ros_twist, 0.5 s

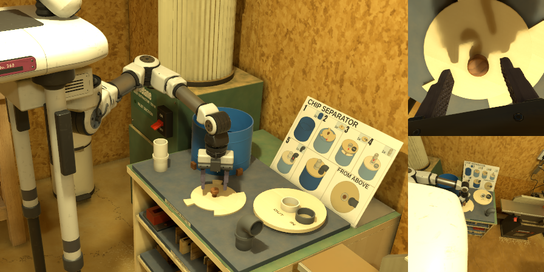R 595 -200 67, -1 0 -100, 76 -65 0, 60. Base. Camera -351 -1278 963, 57 69 -45, 78 -62 4

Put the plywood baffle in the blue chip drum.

twist: {linear: {x: 0.003, y: -0.002, z: -0.040}, angular: {x: 0.01, y: -0.01, z: 0.00}}
gripper: {position: 0.009}
cmd_vel: {linear: {x: 0.000, y: 0.000}, angular: {z: 0.000}}
